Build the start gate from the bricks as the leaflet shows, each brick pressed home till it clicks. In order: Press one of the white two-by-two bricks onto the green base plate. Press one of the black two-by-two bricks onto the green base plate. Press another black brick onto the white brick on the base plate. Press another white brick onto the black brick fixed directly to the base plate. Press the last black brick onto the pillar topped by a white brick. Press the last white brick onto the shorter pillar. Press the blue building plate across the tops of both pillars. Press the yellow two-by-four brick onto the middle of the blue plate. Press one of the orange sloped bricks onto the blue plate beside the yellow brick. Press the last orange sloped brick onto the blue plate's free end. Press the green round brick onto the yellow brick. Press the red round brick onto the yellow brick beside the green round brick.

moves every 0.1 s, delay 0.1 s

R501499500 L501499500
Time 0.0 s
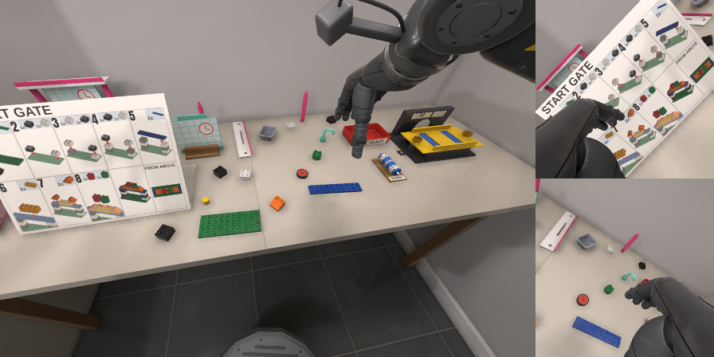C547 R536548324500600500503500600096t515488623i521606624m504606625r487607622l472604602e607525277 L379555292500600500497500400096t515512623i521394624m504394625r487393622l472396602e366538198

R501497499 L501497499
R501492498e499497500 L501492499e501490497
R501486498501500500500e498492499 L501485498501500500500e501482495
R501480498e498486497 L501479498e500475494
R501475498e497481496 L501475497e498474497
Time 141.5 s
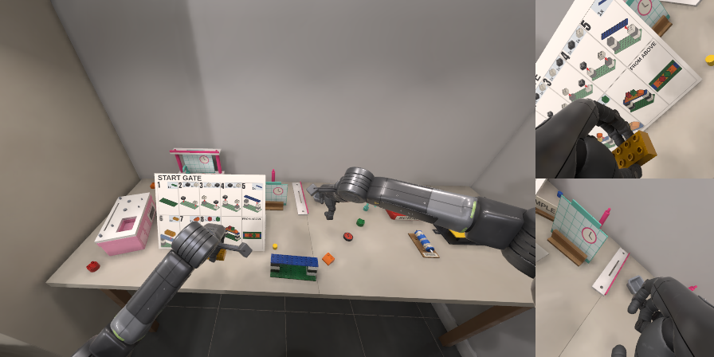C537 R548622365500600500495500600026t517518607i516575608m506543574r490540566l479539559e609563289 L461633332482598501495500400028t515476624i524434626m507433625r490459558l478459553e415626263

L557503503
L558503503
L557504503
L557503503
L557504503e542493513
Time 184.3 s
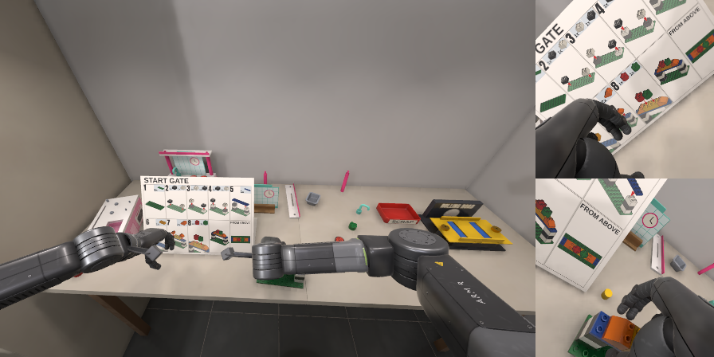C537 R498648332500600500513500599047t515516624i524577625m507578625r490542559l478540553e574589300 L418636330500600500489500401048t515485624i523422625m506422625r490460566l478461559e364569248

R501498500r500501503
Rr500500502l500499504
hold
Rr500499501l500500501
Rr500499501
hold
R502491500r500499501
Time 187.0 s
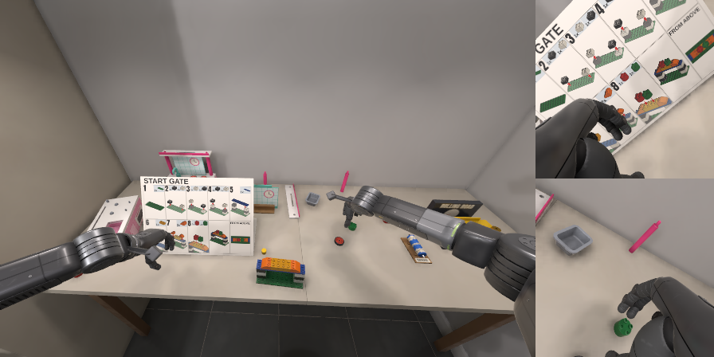C537 R580646378500600500535500594049t515515624i524578625m507579625r490540566l479539560e608576287 L418637330500600500489500401048t515485624i523422625m506422625r490460566l478461559e364569248

R531516516501505500500
R519515509
R508508503501502499500
R502501500
hold
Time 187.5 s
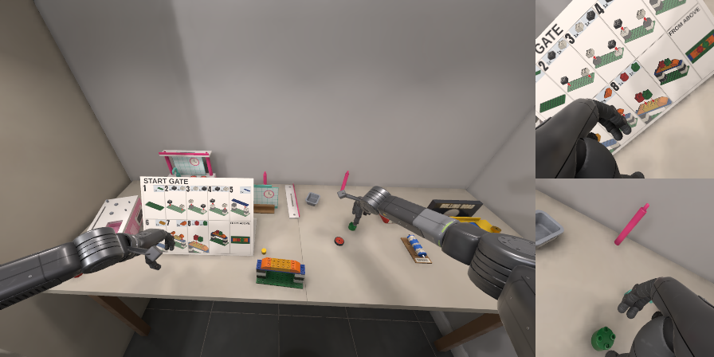C537 R592653384500600500540500592049t515515624i524578625m507579625r490540566l479539560e604579289 L418637330500600500489500401048t515485624i523422625m506422625r490460566l478461559e364569248

R500499499500500500500
hold
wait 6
R500508499
R500518499
R500524498
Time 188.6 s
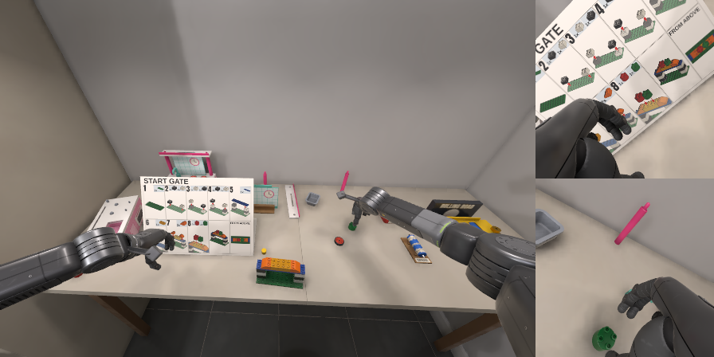C537 R592655384500600500540500591049t515515624i524578625m507579625r490540566l479539560e604579289 L418637330500600500489500401048t515485624i523422625m506422625r490460566l478461559e364569248

R500522499t500503500i500497500m500497500
R501517499t500505500i500495500m500495500
R500513499t500505500i500495500
R501507499t500504500i500495500m500495500
R500503499t500504500i500495500m500495500
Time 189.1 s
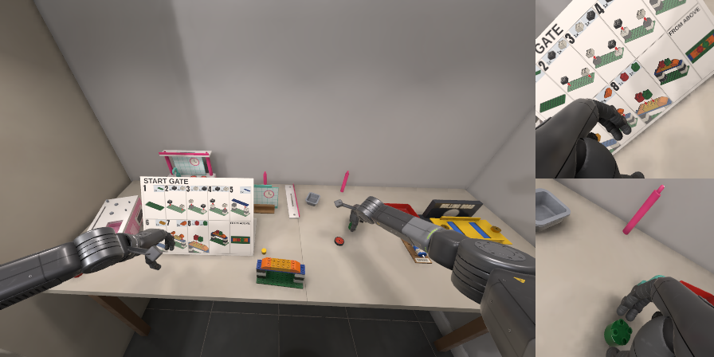C537 R591664384500600500540500592039t515519624i524573625m507574625r490540566l479539560e599584290 L418637330500600500489500401048t515485624i523422625m506422625r490460566l478461559e364569248

R500501499t500504500i500495500m500495500
Rt500504500i500495500m500495500
Rt500504500i500495500m500495500
Rt500504500i500495500m500495500
Rt500499500i500494500m499500500
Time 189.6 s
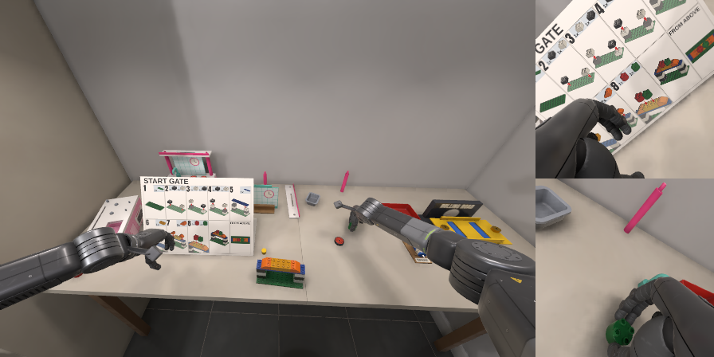C537 R591665384500600500540500591027t515524624i524565626m507567625r490540566l479539560e599585290 L418637330500600500489500401048t515485624i523422625m506422625r490460566l478461559e364569248

Rt500503499i500498499m500499499
R501499499t500508499i499498499m500497499r500501498l500500498
Rt500507499i499500499m500498499r500500497l501500497
Ri499498499r500500497
R498491497m500497499r500500497l501500498
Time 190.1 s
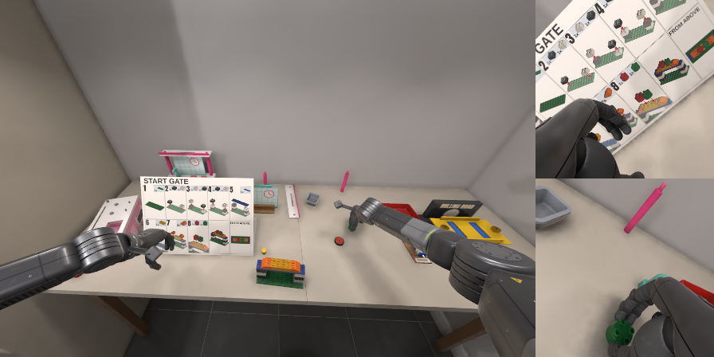C537 R591665384500600500540500592026t515524625i524565625m506566625r490540564l479539557e599585290 L418637330500600500489500401048t515485624i523422625m506422625r490460566l478461559e364569248

R494479494500498500500l500501498
R484470488500496500500
R471471479500494500500t501505499r499501499
R460477472500493501500
R456481469500492500500t501506499r500501499l500500499
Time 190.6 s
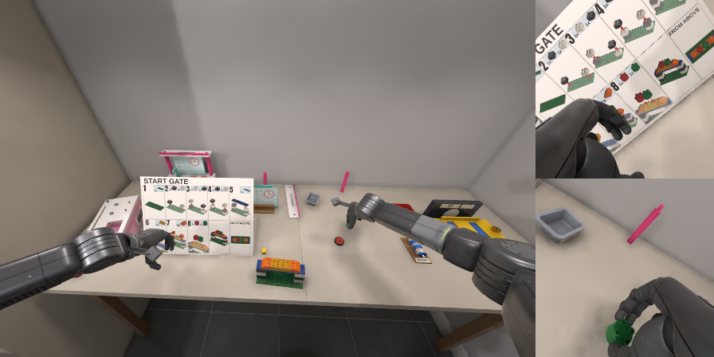C537 R583655378500600500535499594026t515524624i523565625m507566625r490541561l479540555e605580287 L418637330500600500488500401048t515485624i523422625m506422625r490460566l478461559e364569248

R454483468499492500500t500507498r500501499
R454485468499492500500r500501498l500501498
R454485468499492501500t500507499i500497500m500496499
R454485467500492501500
R454485467500493500500r500500499
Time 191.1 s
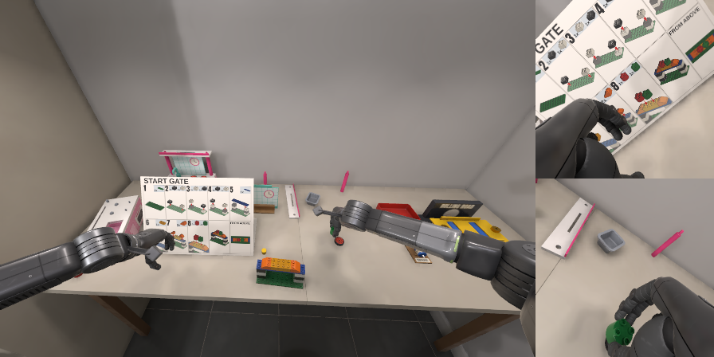C537 R561647363500600500522500598026t515525624i524565626m507566625r490542559l478541553e610578284 L418637330500600500489500401048t515485624i523422625m506422625r490460566l478461559e364569248

R454485467500493500500
R454485468499492500500
R455485469499492500500
R454485469500492500500
R453486468500492500500
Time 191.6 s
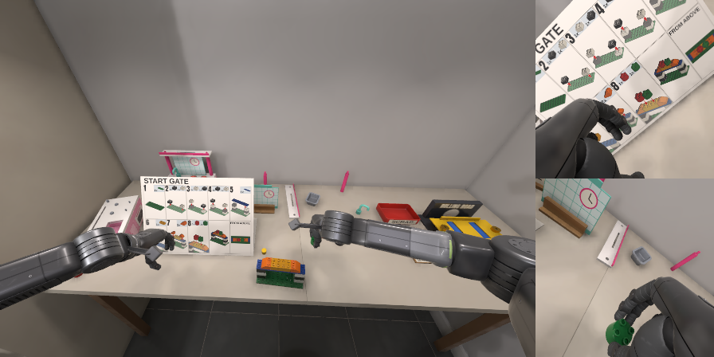C537 R538640347500600500510500600026t515525625i524564626m507566625r490542558l478541553e607578287 L418637330500600500489500401048t515485624i523422625m506422625r490460566l478461559e364569248

R455489468500492500500
R456492469499492500500
R462497473499493501500
R470505478500493501500
R482508485500494500500
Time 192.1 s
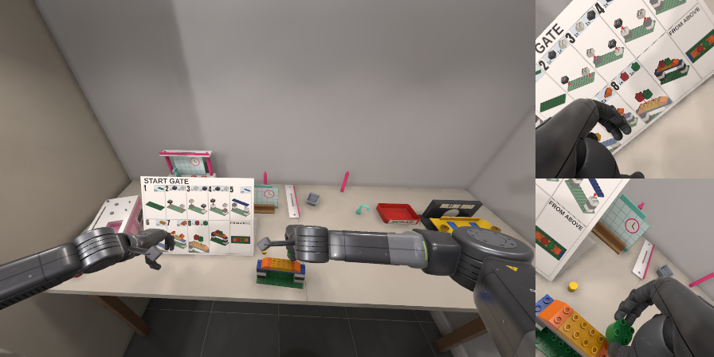C537 R516636333500600500496500600026t515525625i524564626m507566625r490542558l478541553e597580294 L418637330500600500489500401048t515485624i523422625m506422625r490460566l478461559e364569249

R492505493
hold
hold
R502499499500500501500
hold
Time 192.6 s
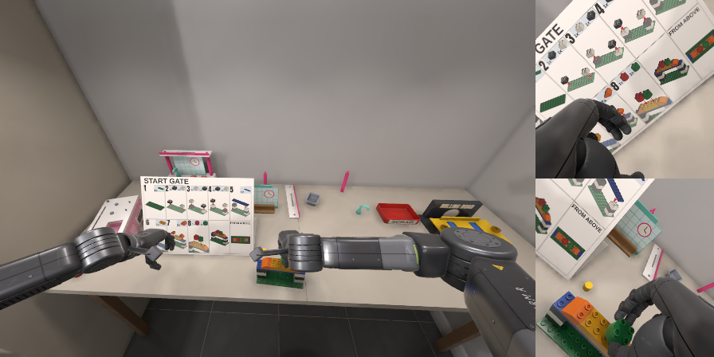C537 R513638330500600500492500600026t515525625i524564626m507566625r490542558l478541553e594582295 L418637330500600500488500401048t515485624i523422625m506422625r490460566l478461559e364569249

hold
R501504499t501510498i499495499m499495499
R502507499500499500500t502518495i499491497m499491497
R502508498t503528490i498487495m499486494
R502505499t503528490i498487495r500501499l500500499
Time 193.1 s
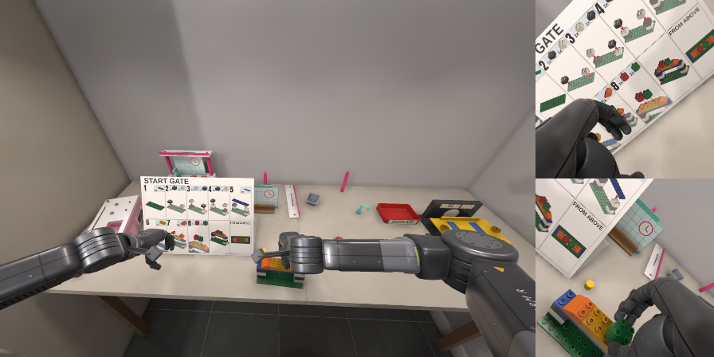C537 R513640330500600500491500600024t516526624i524564625m506566625r490542558l478541553e594583295 L418637330500600500489500401048t515485624i523422625m506422625r490460566l478461559e364569249

R501503499t503525492i498488496m500487495r500501498
R501502500t502520494i498490497m500489496l500501498
hold
R501502500t501520494
hold
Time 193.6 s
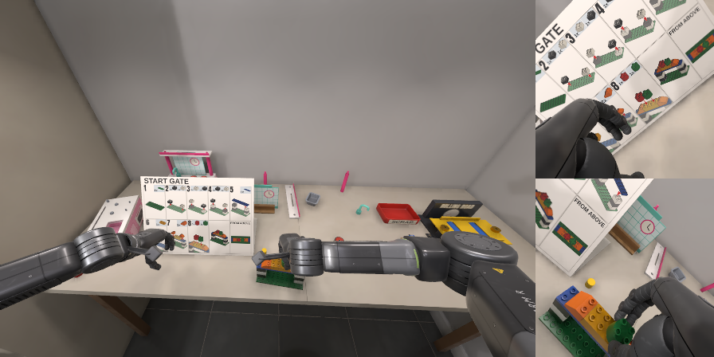C537 R513642330500600500491500600023t516526624i524563625m506566625r490543556l478542551e594584294 L418637330500600500489500401048t515485624i523422625m506422625r490460566l478461559e364569249

Rt502523493i498489497m500488495
Rt502526492i498487496m500486495
Rt502528490i498486495m500485494
R501501499
R501502499
R501504499
R501508499
R501511499
R501512499
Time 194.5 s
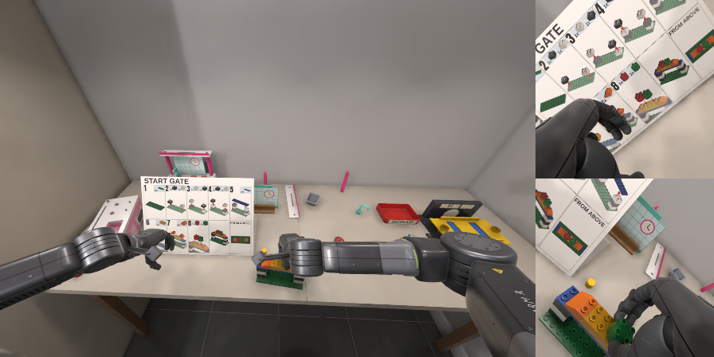C537 R513642330500600501491499600023t516526624i524563625m506565625r490543556l478542551e594584295 L418637330500600500489500401048t515485624i523422625m506422625r490460566l478461559e364569249

hold
hold
hold
R501503499t501515496i499494498m500493498
R501499499t500501500i500501500m500500501
R501498499t500499500m500501500
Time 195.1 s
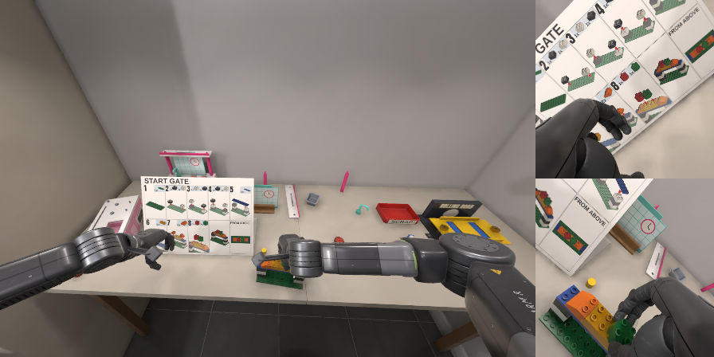C537 R513643331500600501491499600023t516525624i525562625m506565625r490543556l478542551e594584295 L418637331500600500489500401048t515485624i523422625m506422625r490460566l478461559e364569249

Rt500499500i500501500m500501500
Rt500499500i500502500m500502499
Rt500498500i500502500m500502500
Rt500492500i500511500m500509500r500499502l501498502
Rt500492500i499513500m500510500r500498506l500499503
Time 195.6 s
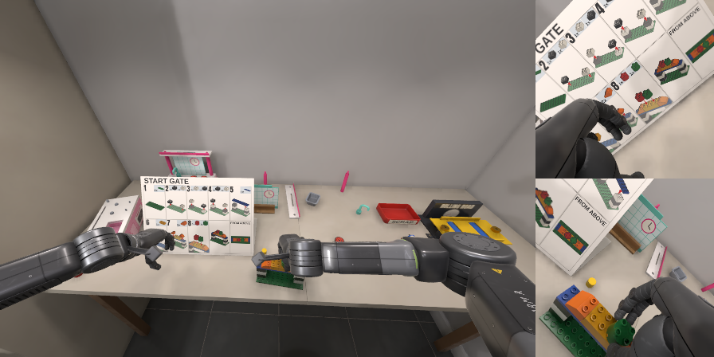C537 R513643330500600500491500600029t516523624i525565625m506568625r490543556l478542551e594584294 L418637330500600500489500401048t515485624i523422625m506422625r490460566l478461559e364569249

Rl501498506
Rt499498500l500499504
R501497499r500500502 L499499500500499500500
R502483500r500500502l500500502 L485498504500494500500
R503469505r500500502 L469497509500487500500
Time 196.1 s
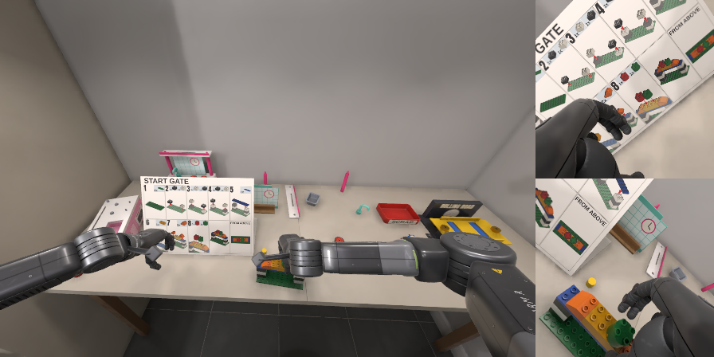C537 R513642330500600500491500600048t515515624i524578625m506578625r490541562l478540557e594584294 L418637330500600500489500401048t515485624i523422625m506422625r490460566l478461559e364569248

R509464520500501500500r500500502 L454496513500483500500
R516470535r500500502l501500501 L447495515500483500500
R522475548500501500500 L443495517500483500500
R524480552500501500500l500500501 L443495517500483500500
R522484551500501500500 L445495517500483501500
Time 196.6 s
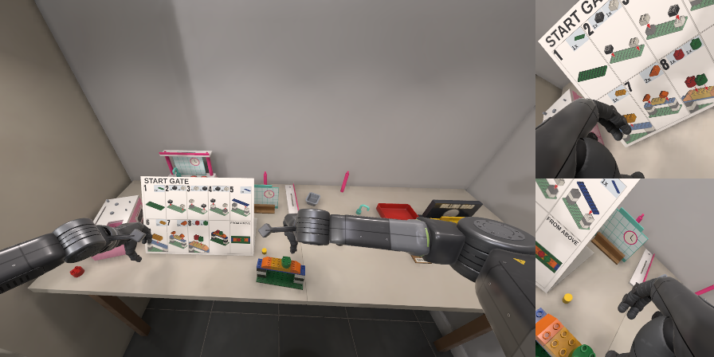C537 R518628342500600500492500600048t515515624i524578625m506578625r490541566l479540559e597575296 L396635337500600500514500401048t515485624i523422625m506422625r490460566l478461559e363565246

R522485549501502500500 L443495516500483501500
R518487541 L443495513500483501500
R515490532 L442494510501483500500
R509493518 L441494506501483501500
R504497506500501500500 L442493501500483501500
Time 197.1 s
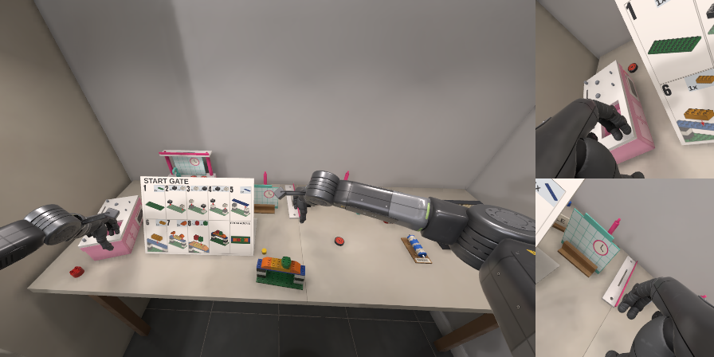C537 R528622364500600500494500600048t515515624i524578625m506578625r490541566l478540559e597569297 L368634344501600499542499409048t515485624i523422625m506422625r490460566l478461559e363565246

L443492492500483501500
L445493483500483500500
L450503475501483501500
L456515472500482501500
L470533476500483501500
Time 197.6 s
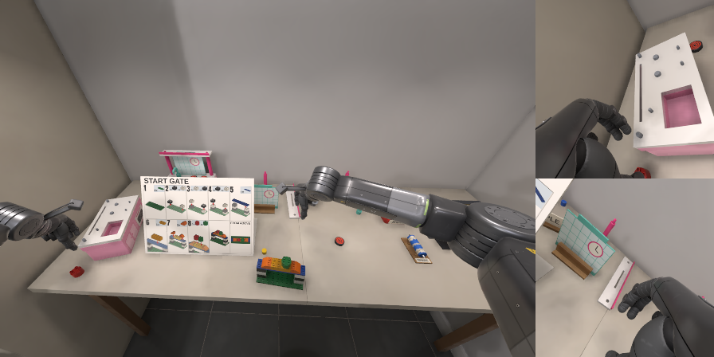C537 R528622366500600500495500600048t515515624i524578625m506578625r490541566l478540559e597569297 L340632340500600500566500425048t515485624i523422625m506422625r490460566l478461559e363563245

L481543484500483500500
R501499500 L492545492500483500500e505521516
L497536497500484501500
L500519499500490501500
L501507498
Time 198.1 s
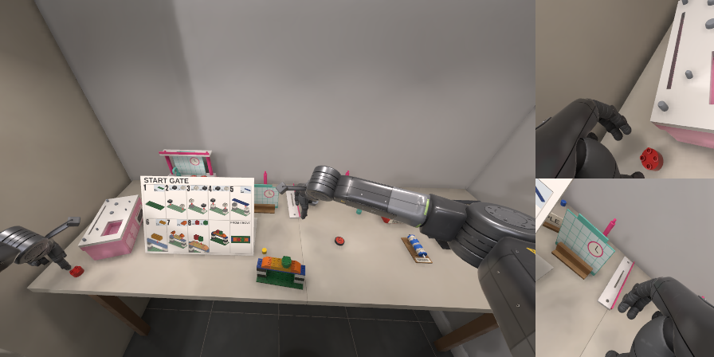C537 R529621366500600500495500600048t515515624i524578625m506578625r490541566l478540559e597568298 L330650333500600500585500447048t515485624i523422625m506422625r490460566l478461559e365569248

hold
hold
hold
hold
L501498500
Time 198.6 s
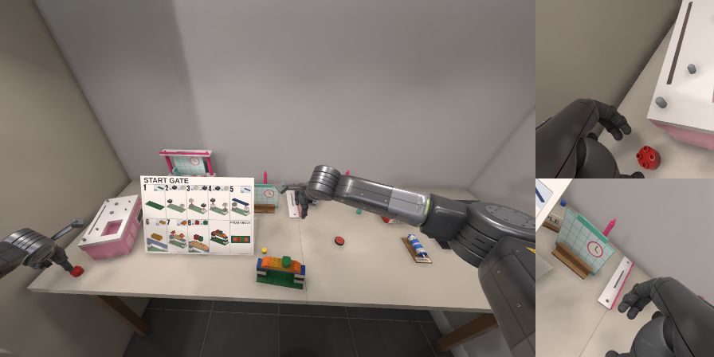C537 R529621366500600500495500600048t515515624i524578625m506578625r490541566l478540559e597568298 L330652333500600500587500450048t515485624i523422625m506422625r490460566l478461559e365570250

R502500499
hold
hold
hold
L502507500
L502516501500499500500
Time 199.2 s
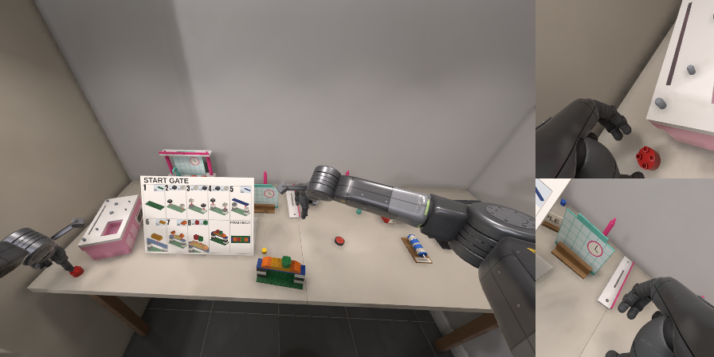C537 R529621366500600500495500600048t515515624i524578625m506578625r490541566l478540559e597568297 L330652333500600500587500450048t515485624i523422625m506422625r490460566l478461559e365570250

L502523501
L501521500t500497500i500502500m500502500
L501517499t500495500i500505500m500504500
L501512499t500495500m500504500
L501507499t500496500i501504500m500504500
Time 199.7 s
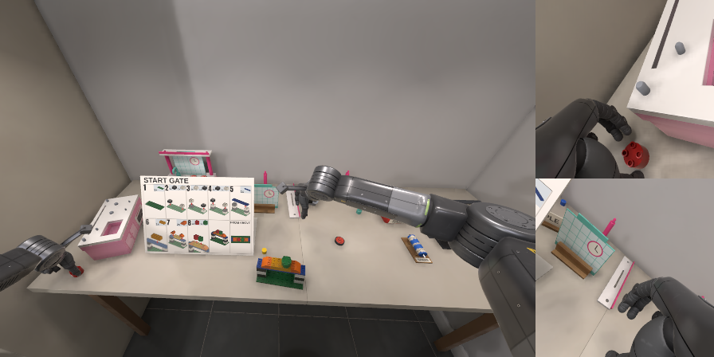C537 R529621366500600500495500600048t515515624i524578625m506578625r490541566l478540559e597568297 L330662333500600499587499451044t515483624i523424625m506424625r490460566l478461559e367576253

L501503499t500496500i501504500m500504500
Lt500496500i500504500m500504500
Lt500496500i500504500m500504500
Lt500496500i500504500m500504500
Lt500496500i500504500m500504500
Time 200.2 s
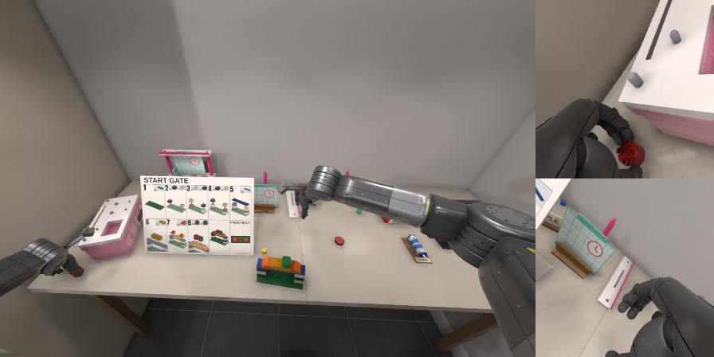C537 R529621366500600500495500600048t515515624i524578625m506578625r490541566l478540559e597568297 L330664333500600499587500451031t515477624i524431625m506430625r490460566l478461559e368578253

Lt500499500i500504500m500504500
Lt500498500i499500500m499500500
Lt500493498i499502499m500501499r500500498l501500498
Lt500492498r500500497
Li500504499m500503499r500500497l501500497
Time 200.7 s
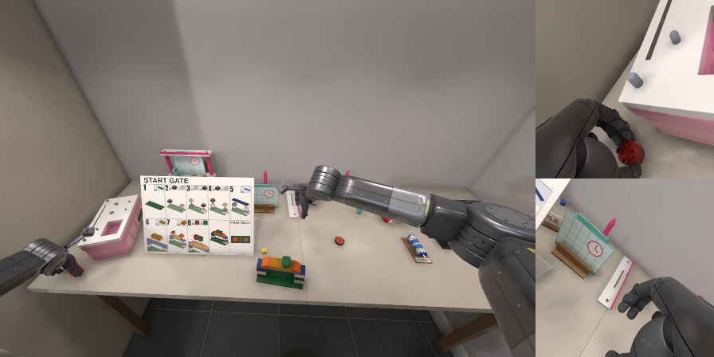C537 R529621366500600500495500600048t515515624i524578625m506578625r490541566l478540559e597568297 L330664333500600499587500451027t515474624i523433625m506432625r490460565l479461558e368578253

L501490499r500500497
L501475499m500504499r500500497l500500498
L500458499r500500497l500500498
L500447499
L502442499r500499498l500499498
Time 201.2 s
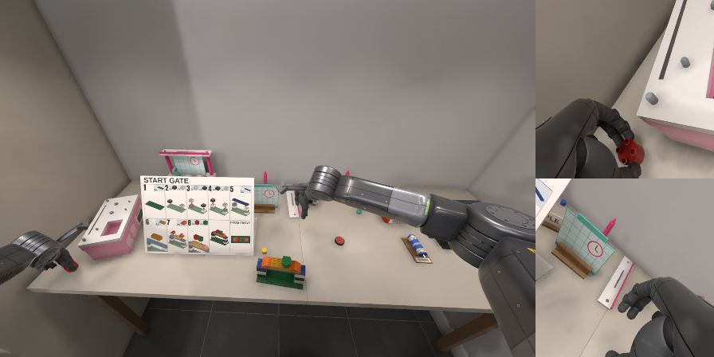C537 R529621366500600500495500600048t515515624i524578625m506578625r490541566l478540559e597568297 L330654333500600500587500451026t515474624i524433625m506433625r490460560l479461555e366573251

L505441499500502500500
L516448499500505500500
L533461499500509500500r500499499
L548476498500511500500
L555485498500513500500
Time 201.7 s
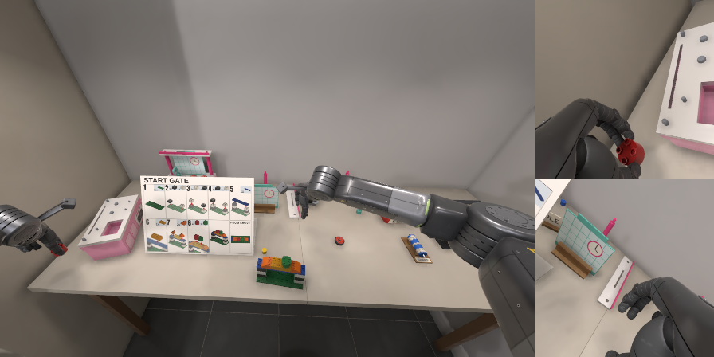C537 R529621366500600500495500600048t515515624i524578625m506578625r490541566l478540559e597568297 L339630333500600500583500444026t515474624i524433625m506433625r490459559l479460553e363561244

L557492498500513499500
L558496499500513499500
L558498499500513499500
L558499498500513500500
L558500498500513500500
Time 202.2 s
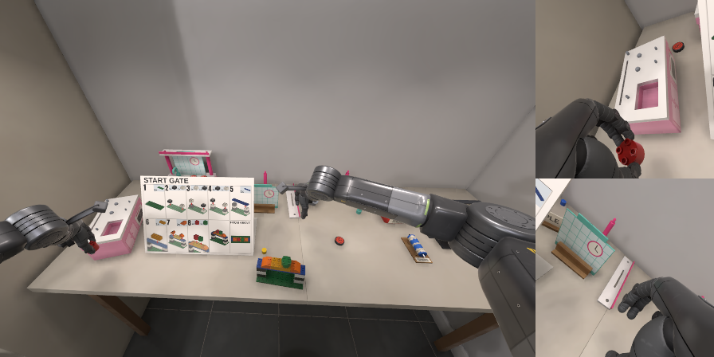C537 R529621366500600500495500600048t515515624i524578625m506578625r490541566l478540559e597568298 L366627333500600500569500427026t515474624i524433625m506433625r490458558l479460553e362558241

L559500499500513500500
L559499499500513499500
L559499499500513499500
L559499499500513500500e505516518
L558499498500513500500
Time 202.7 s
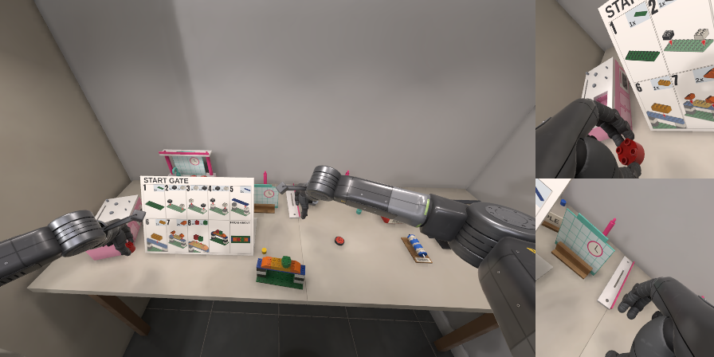C537 R529621366500600500495500600048t515515624i524578625m506578625r490541566l478540559e596568298 L395628333500600500551500414026t515474624i524433625m506433625r490458558l479460553e363564246

L559499498500513500500
L558500498499513500500
L558499499500513500500
L559499498500513499500
L559500498500512499500
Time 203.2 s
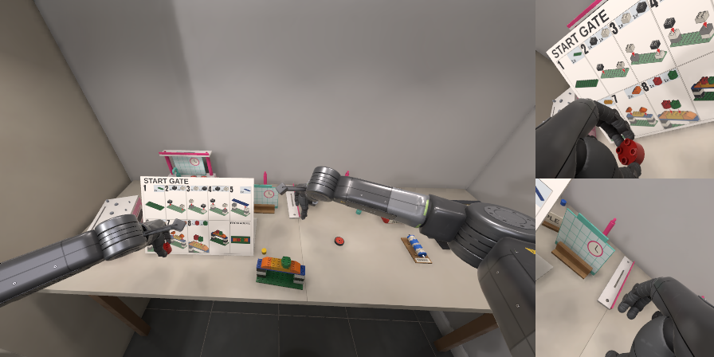C537 R528622366500600500495500600048t515515624i524578625m506578625r490541566l478540559e596569298 L423628332500600500531500405026t515474624i524433625m506433625r490458558l479460553e368575257

L559500498500513500500e524523534
L559499498500513500500
L559499498500513500500
L558499498500513500500
L558499499500513500500
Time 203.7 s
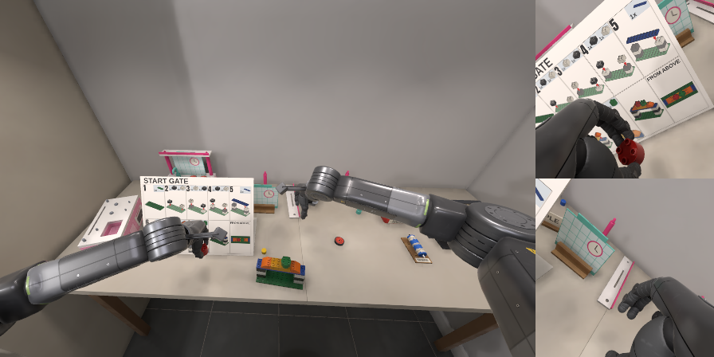C537 R528622366500600500495500600048t515515624i524578625m506578625r490541566l478540559e596569297 L452628332500600500509500400026t515474624i524433625m506433625r490458558l479460553e380587273

L558499498500513500500
R500499499 L558500498500513500500t501494499e539512530
L558500498500513499500e540509528
L557501498500512499500e541508525
L556503498500513500500
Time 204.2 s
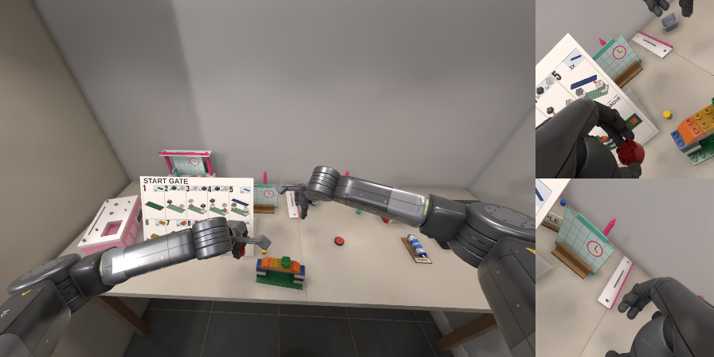C537 R528622366500600500495500600048t515515624i524578625m506578625r490541566l478540559e596569297 L480629331500600500487500401026t515474624i524433625m506433625r490458558l479460553e399595288

L555505498501513500500
L548509498501513500500
L537513498500513499500
L522512499500510499500
L509506499
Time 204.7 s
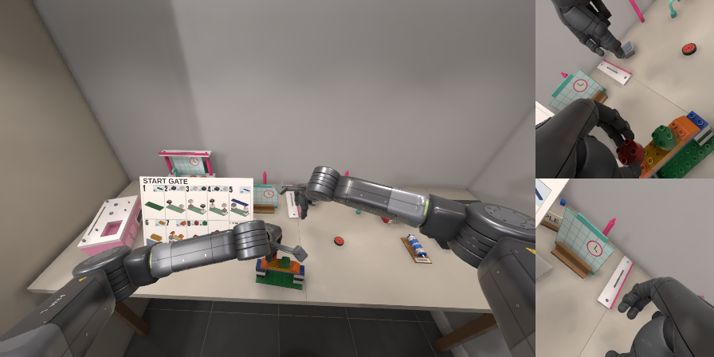C537 R528622366500600500495500600048t515515624i524578625m506578625r490541566l478540559e595569297 L503634331499600500466499406026t515474624i524433625m506433625r490458558l479460553e416599296

hold
L499499499500500500500
hold
L500500499t501491498i499505499m500504499
L501505498t502482495i499509498m500508497
L501511498t503473491i498513496m499512495
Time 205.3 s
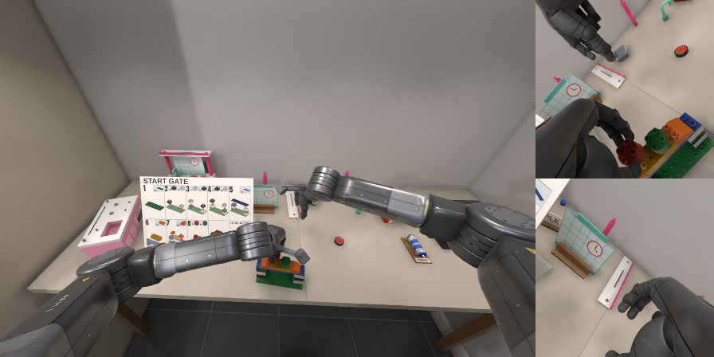C537 R528622366500600500495500600048t515515624i524578625m506578625r490541566l478540559e596569297 L505635331500600500463500407026t515474624i524433625m506433625r490458558l479460553e418599296

L501514498t503472491i498514496m499513495r499499499l500499499
L501512499r499499498l500499498e501502499
L501508498
L500504499
L500503499
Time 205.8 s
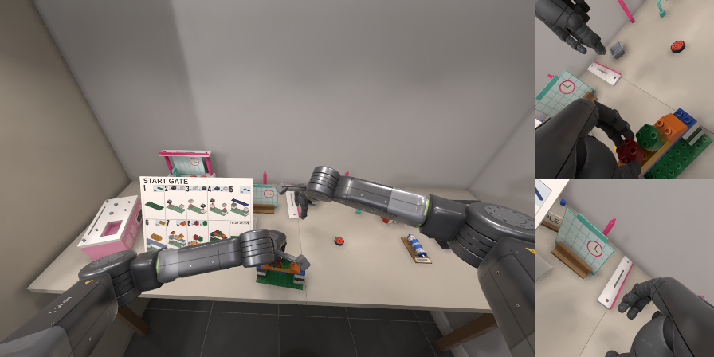C537 R528622366500600500495500600048t515515624i524578625m506578625r490541566l478540559e596569297 L506640330500600500463500407024t516473624i524434625m505434624r490458557l478459552e418601295

L500502499
L500502499
hold
L499501499
hold
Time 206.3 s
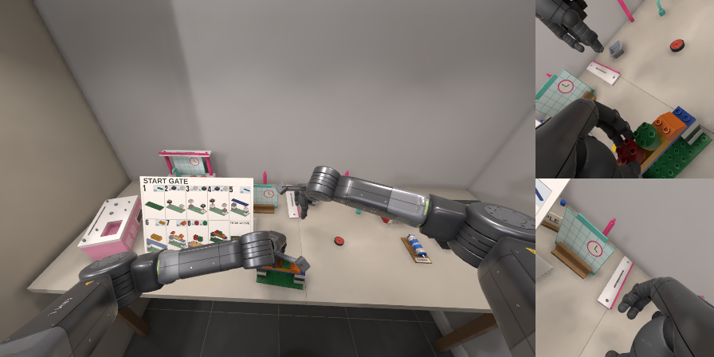C537 R528622366500600500495500600048t515515624i524578625m506578625r490541566l478540559e596569298 L506641331500600500463500407024t515473624i524434625m505434625r490458557l478459551e418602295

hold
L499500500
L498500500
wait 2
L499501499
L500502498
L500504498
L500506498t502474490r500499499
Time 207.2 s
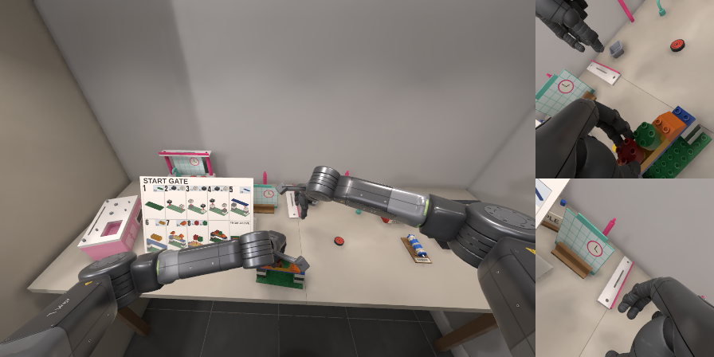C537 R528622366500600500495500600048t515515624i524578625m506578625r490541566l478540559e596569298 L506642331500600500463500407024t515473624i524434625m505434624r490458557l478459551e418602295

L499509499
L499512498
hold
L499509498
hold
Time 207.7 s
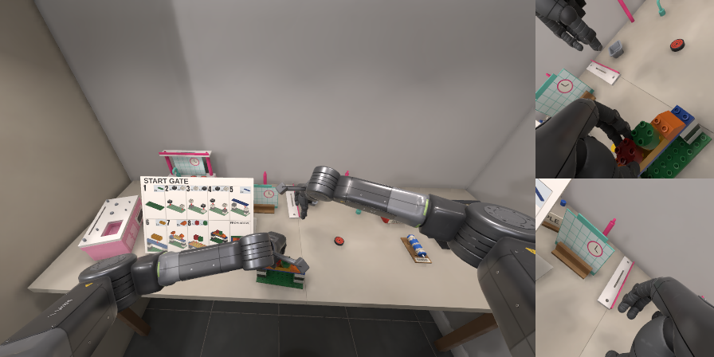C537 R528622366500600500495500600048t515515624i524578625m506578625r490541566l478540559e596569298 L506643331500600501463501407023t515473623i524435625m505435624r490457556l478459551e418602295

hold
L499503498t501486496i499506498m500506498
L499498498t500499500i500500501m500501500
Lt500501500i500499500m500499500
L499498498t500502500i500499500m500499500
Lt500501500i500498500m500498500
Lt500502500i500498500m500498500
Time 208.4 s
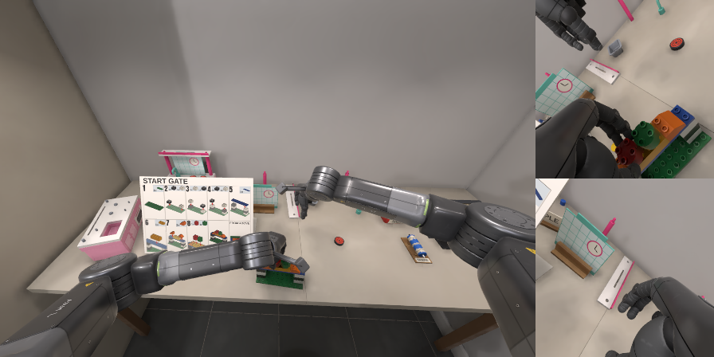C537 R528622366500600500495500600048t515515624i524578625m506578625r490541566l478540559e596569297 L505642330500600500463500407028t515475624i524432625m505432624r490457556l478459551e418602294

Lt500508500i500491499m500491500r500502503l500501502
L500499500t500509501i500491500m501490501r500503504l501502505
Lm501493501r500502507l500501504
hold
Lr500500504l500500502
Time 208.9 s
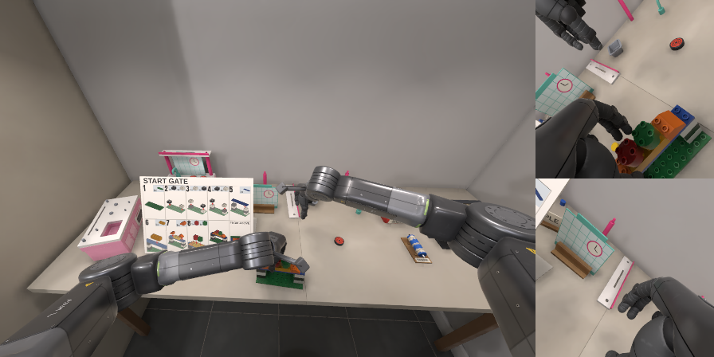C537 R528622366500600500495500600048t515515624i524578625m506578625r490541566l478540559e596569297 L505642330500600500463500407047t514484625i524422626m506422625r490460562l478460555e418602294

L499491499
L499477499r500500502l501500502
L489467498
L472468496r500500501l500500502e474483500
L455475495l500500501e457483491
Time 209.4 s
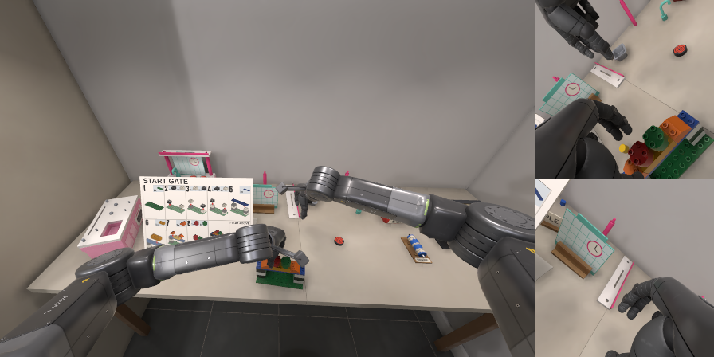C537 R528622366500600500495500600048t515515624i524578625m506578625r490541566l478540559e596569297 L503634330500600500463500407048t514485625i524422626m506422625r490460565l478460558e417600296

L447481493e450483483
L445486493l501501501e449484477
L445488494e450481473
L446490494e450480469
L449489494e455477468
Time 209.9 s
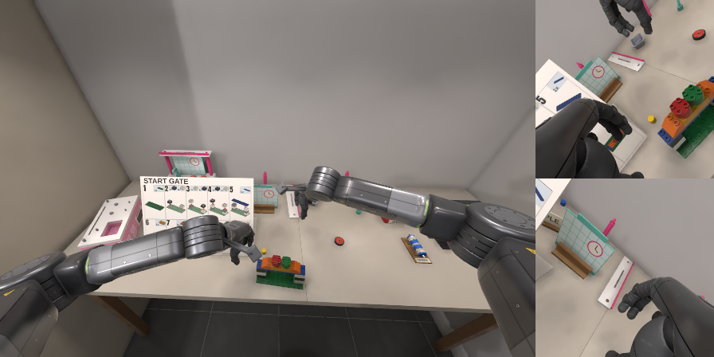C537 R528622366500600500495500600048t515515624i524578625m506578625r490541566l478540559e596569297 L477626328500600500463500407048t514485625i524422626m506422625r490460566l479461560e395591287

L454490494
L462491495
L474494496
hold
hold
